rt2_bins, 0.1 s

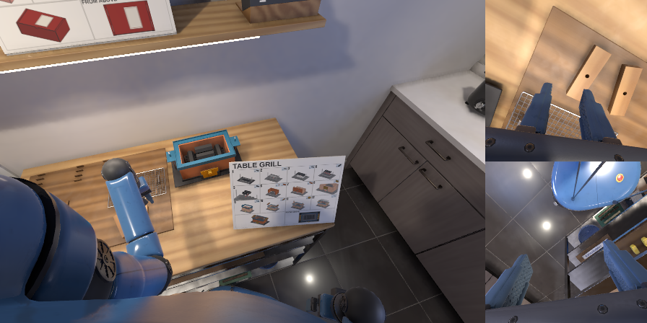R 174 -214 989, 0 0 -100, 0 100 0, 94. L 362 468 977, 0 -1 -100, -74 67 -1, 38. Base. Camera 101 17 1739, 57 14 -81, 24 -97 0

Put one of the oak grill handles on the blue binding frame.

0 128 128 128 128 128 128 0 122 133 116 128 127 113 152 128 128 128
